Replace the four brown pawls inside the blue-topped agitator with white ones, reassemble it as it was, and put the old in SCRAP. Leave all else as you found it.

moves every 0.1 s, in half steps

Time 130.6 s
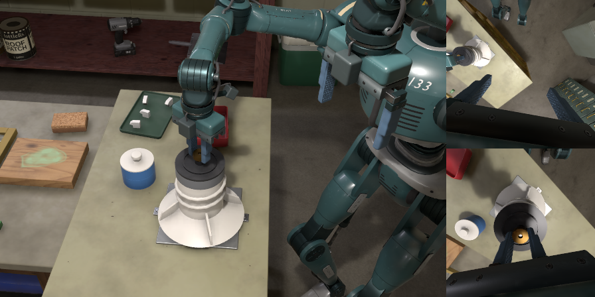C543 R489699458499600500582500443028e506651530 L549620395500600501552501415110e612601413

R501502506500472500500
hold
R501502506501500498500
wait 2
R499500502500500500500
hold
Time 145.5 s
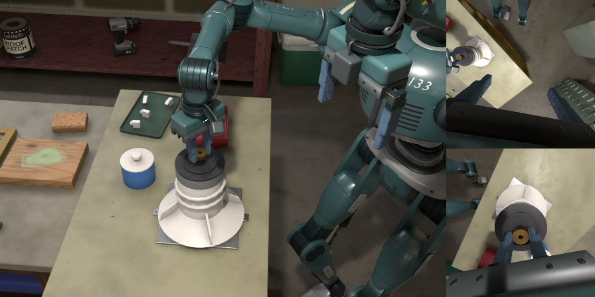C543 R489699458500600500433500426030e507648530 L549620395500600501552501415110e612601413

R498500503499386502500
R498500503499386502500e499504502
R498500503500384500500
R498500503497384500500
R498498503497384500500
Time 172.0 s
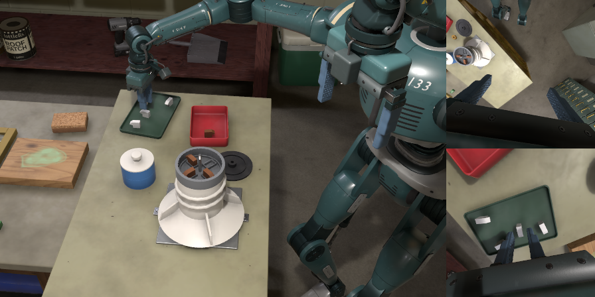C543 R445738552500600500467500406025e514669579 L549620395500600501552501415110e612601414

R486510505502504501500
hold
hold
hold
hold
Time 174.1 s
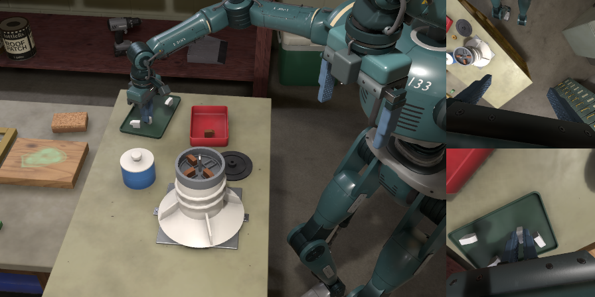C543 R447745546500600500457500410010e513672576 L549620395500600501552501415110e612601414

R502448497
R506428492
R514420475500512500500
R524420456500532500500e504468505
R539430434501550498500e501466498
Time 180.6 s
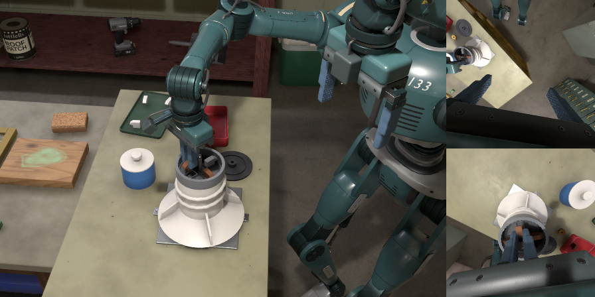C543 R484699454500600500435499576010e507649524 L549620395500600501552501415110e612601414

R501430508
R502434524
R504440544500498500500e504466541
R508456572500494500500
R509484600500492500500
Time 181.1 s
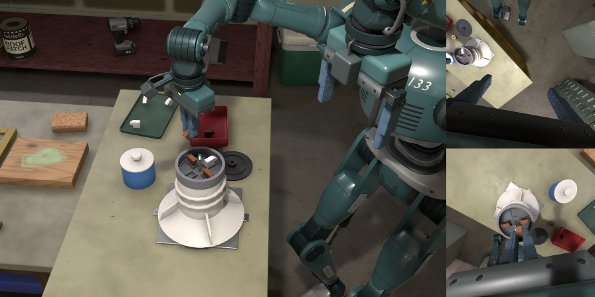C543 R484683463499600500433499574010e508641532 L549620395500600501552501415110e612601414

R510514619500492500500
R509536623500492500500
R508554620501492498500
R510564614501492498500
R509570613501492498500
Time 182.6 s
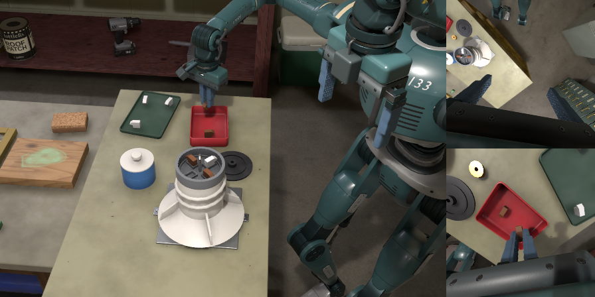C543 R492733545500600500419500558010e537668604 L549620395500600501552501415110e612601414

R500578513
R499554502
R498536499
R498522499
hold
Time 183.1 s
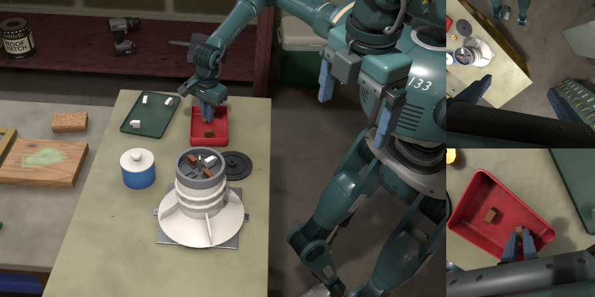C543 R491746547500600500419500558010e535669603 L549620395500600501552501415110e612601414

hold
hold
R500504500
R500502500500500500512
hold
hold
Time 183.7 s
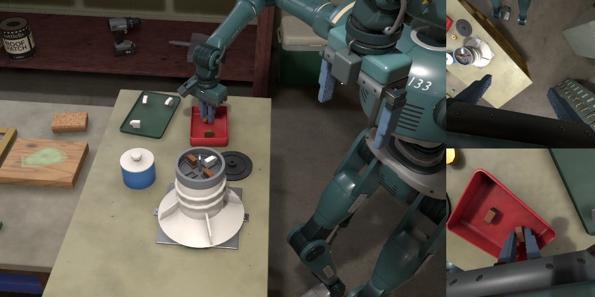C543 R491747547500600500419500558022e535669603 L549620395500600501552501415110e612601414

R501498498
R501496498
R500482500
R499464502
R495436504
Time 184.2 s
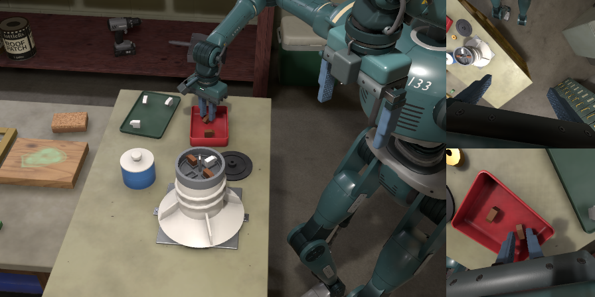C543 R491743546500600500419500558022e536669603 L549620395500600501552501415110e612601414

R484420511500500500503
R457438530500494500500
R428468551500488500500
R411500560500486500500
R410518562500486500500
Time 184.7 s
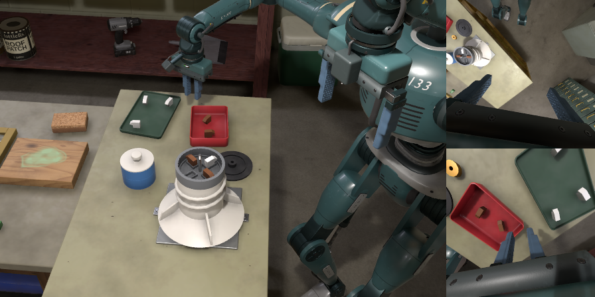C543 R478731556500600500415500553025e535668603 L549620395500600501552501415110e612601414

R415524558500486500500
R422524551499488502500e466492472 Le500502500
R445524536500492503500
R466518522500496503500
R487514510
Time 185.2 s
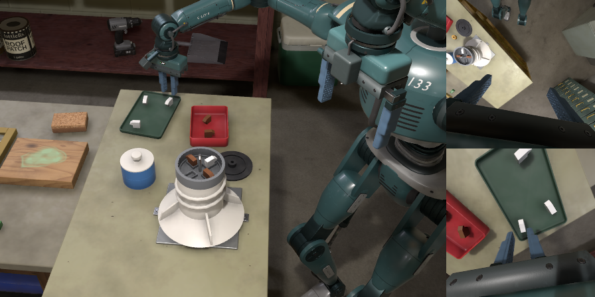C543 R461737567500600500411500545025e528667597 L549620395500600501552501415110e612601414

hold
hold
R500500500
R500504500
R500518500
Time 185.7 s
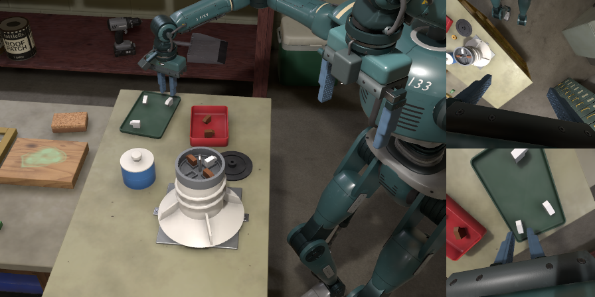C543 R461738567499600500411500545025e528667597 L549620395500600501552501415110e612601414

R501534498
R501540498
R500536500
R500520500
hold
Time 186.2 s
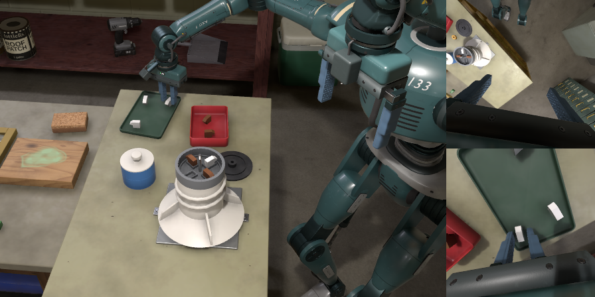C543 R461746567500600500411500545025e527668595 L549620395500600501552501415110e612601414

hold
hold
R500500500500500500475
hold
hold
hold
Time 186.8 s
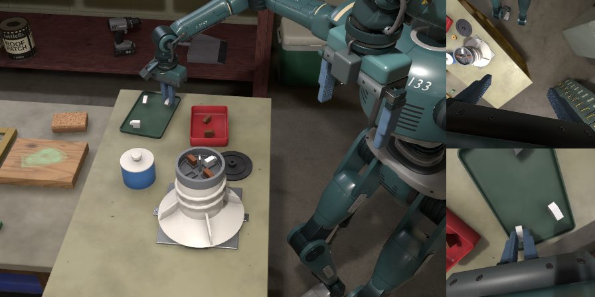C543 R461746567499600500411500545011e527668595 L549620395500600501552501415110e612601414

hold
hold
R500488500
R500470500
R501446496
R503426487
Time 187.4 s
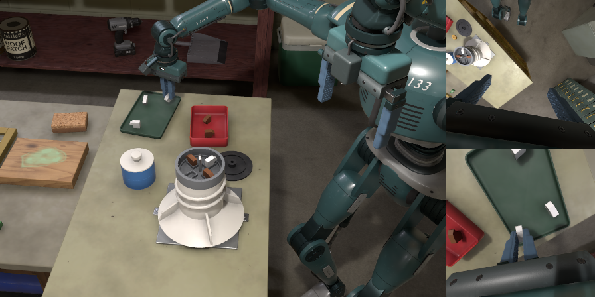C543 R461740567499600500411500545011e528667596 L549620395500600501552501415110e612601414

R507416468501502498500
R512418441501506498500
R516428417501510498500
R519438396500510500500
R522444386500510500500e465472460
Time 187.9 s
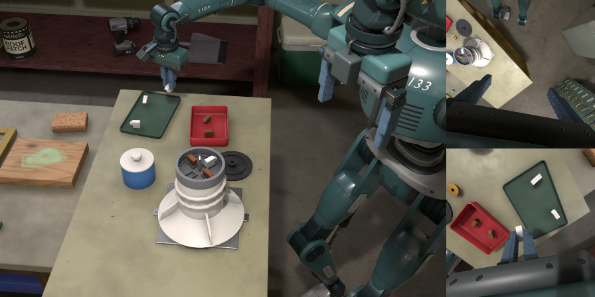C543 R464720550499600500414499550011e525664594 L549620395500600501552501415110e612601414

R523446382498512499500e461468452
R522444383498512499500e459470445
R524446384498512499500
R524446384500512500500
R524446384500512500500
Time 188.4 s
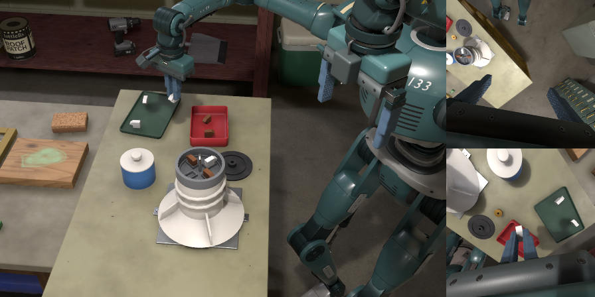C543 R471706520499600500419499559011e515656579 L549620395500600501552501415110e612601414

R522446383500512500500
R522446383498512499500
R523448382498512499500e475462408
R523452382500512500500e481460400
R525462380500512500500e488466397
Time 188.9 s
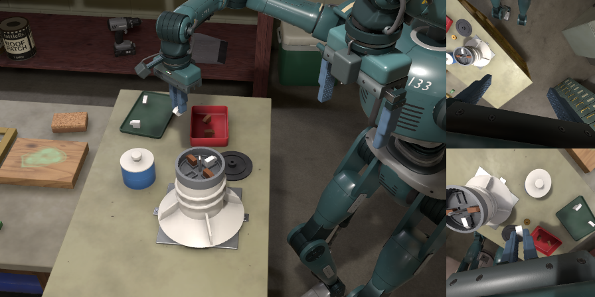C543 R476692489500600500427500568011e508647556 L549620395500600501552501415110e612601414

R525472376500510500500
R524488374500510500500
R524504374500512500500
R521530395499512502500
R514564433
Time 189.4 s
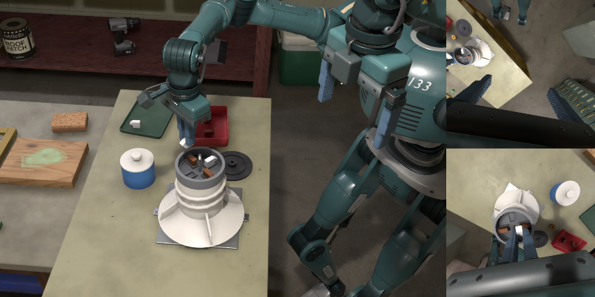C543 R483690458500600501434499575011e508644527 L549620395500600501552501415110e612601414

R504578468
R500564490498500499500
R498538499
R499516502
hold
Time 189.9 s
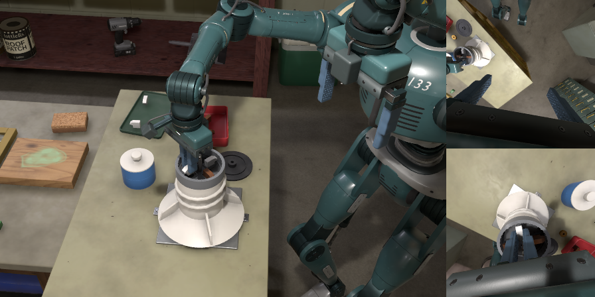C543 R483704453500600500435500576011e507651524 L549620395500600501552501415110e612601414

R500500500
hold
R500502500
R500508500
R500512503
R499514502
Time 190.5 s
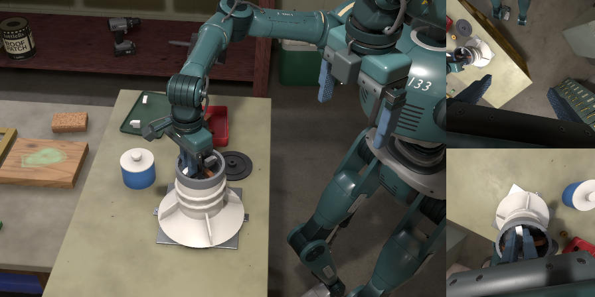C543 R483706454500600500434500576011e507651524 L549620395500600501552501415110e612601414

R500512500
R500512500
R502510501
R502506501
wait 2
R502504501
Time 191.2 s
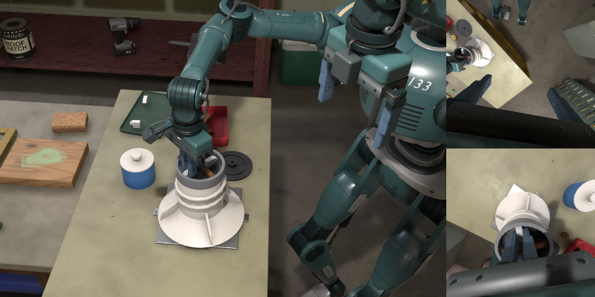C543 R483707453499600500434500576011e507652525 L549620395500600501552501415110e612601414

R502502501501500498511
hold
hold
hold
R500496500
R500480500
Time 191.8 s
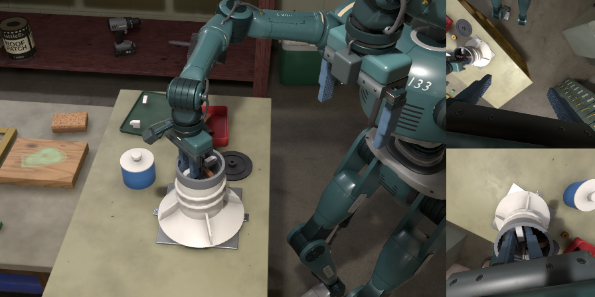C543 R484707454500600500434500576022e507652524 L549620395500600501552501415110e612601414

R500458500500502500500
R506438499500512500500
R511430499500528500500
R514448498500556500500
R516474499500582500500e507472501
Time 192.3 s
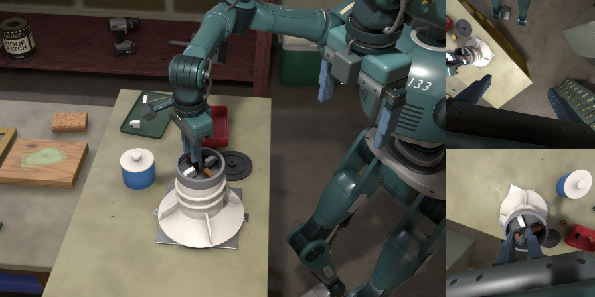C543 R485694453500600500452500588022e508646524 L549620395500600501552501415110e612601414

R517494498503594500500
R518500499501598498500
R520506497500600500500
R518508499500600500500
R516510499501600498500
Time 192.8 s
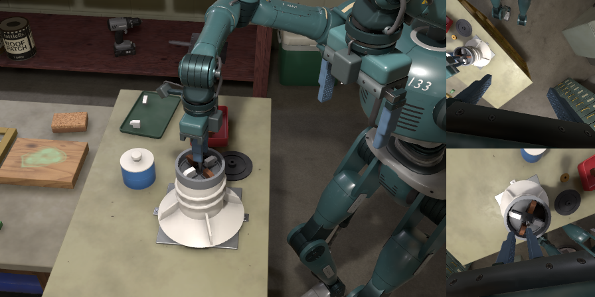C543 R490694453499600500536500593022e509642525 L549620395500600501552501415110e612601414

R514516498501594498500
R514542498501564498500
R511564499500530500500
R507564501500510500500
R502544501
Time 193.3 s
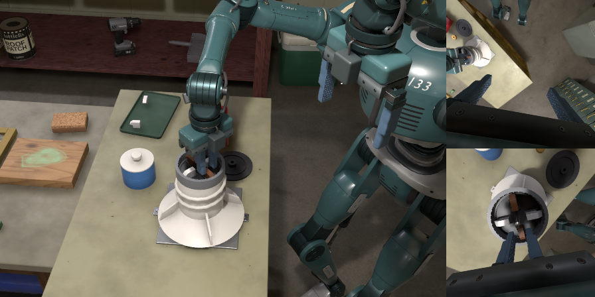C543 R493705453500600500576500566022e508644526 L549620395500600501552501415110e612601414

R500522500
hold
R500500500
hold
R500500500500500500478
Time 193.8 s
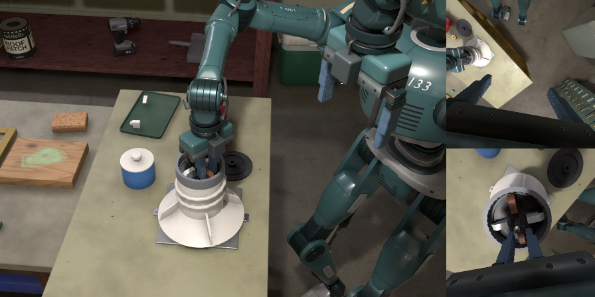C543 R493708453500600500576500565020e508646526 L549620395500600501552501415110e612601414

hold
hold
hold
R500498500
R500482500
R500462500
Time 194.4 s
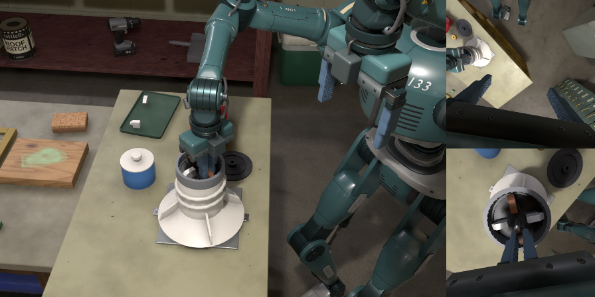C543 R493706453500600500576500565010e508645526 L549620395500600501552501415110e612601414

R502444501
R501436506
R501436518500502500500
R501444538500504500500
R502462570500510500500e503474565
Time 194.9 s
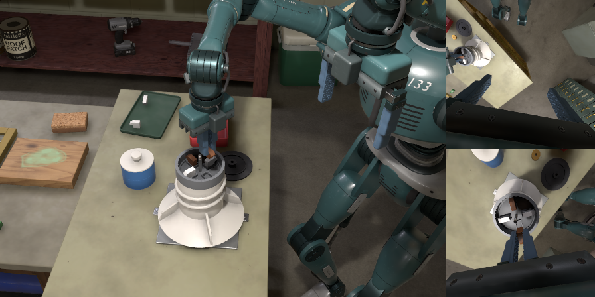C543 R493691457499600500576501564010e510639530 L549620395500600501552501415110e612601414

R500482598501514498500
R502508615501518498500
R501528622503518500500
R501544620502518501500
R501550617502520501500
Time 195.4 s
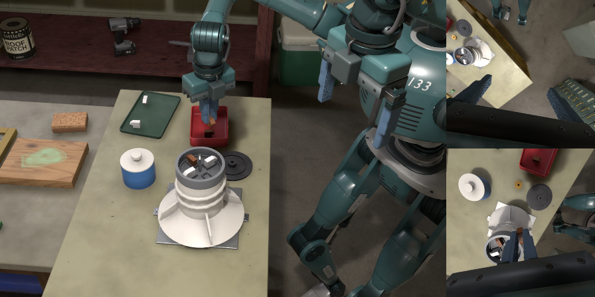C543 R494694485499600500585501552010e511640558 L549620395500600501552501415110e612601414

R502554615501520498500
R501558617501518498500
R502558615501518498500
R503556614502518501500
R502558612502518501500
